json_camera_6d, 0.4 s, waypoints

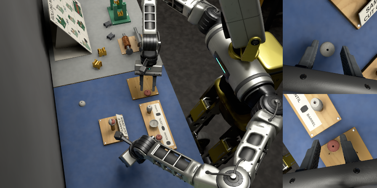R 27 -27 1300, -2 83 55, -100 -6 4, 39. L -50 229 1150, -31 29 91, 69 -59 42, 45. Base. Camera 1119, 0 -58 -82
{"right": {"position": [0.027, -0.027, 1.300], "rotation": [-0.066, 0.551, -0.832, -0.998, -0.057, 0.042], "gripper": 0.039}, "left": {"position": [-0.050, 0.229, 1.150], "rotation": [-0.661, -0.750, 0.017, 0.685, -0.595, 0.421], "gripper": 0.045}, "base": [0.000, 0.000, 0.000]}

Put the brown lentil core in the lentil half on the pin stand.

{"right": {"position": [0.026, -0.028, 1.314], "rotation": [-0.052, 0.563, -0.824, -0.998, -0.045, 0.033], "gripper": 0.039}, "left": {"position": [-0.050, 0.229, 1.150], "rotation": [-0.663, -0.749, 0.016, 0.684, -0.596, 0.420], "gripper": 0.045}, "base": [0.000, 0.000, 0.000]}
